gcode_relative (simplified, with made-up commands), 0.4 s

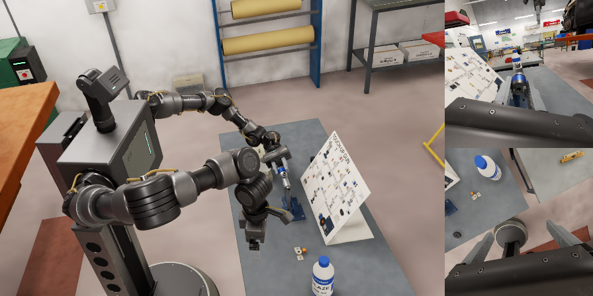R 553 -258 1075, 0 0 -100, 0 -100 0, 110. L 582 270 879, 27 -96 0, -89 -25 -38, 31. Base. Camera 681 -961 1967, -21 77 -61, 98 17 -12

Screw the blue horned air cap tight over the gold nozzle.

T2 G91 G1 X-0.2 Y-0.7 Z-0.3 A-0.2 B0.5 C0.1 S45.8
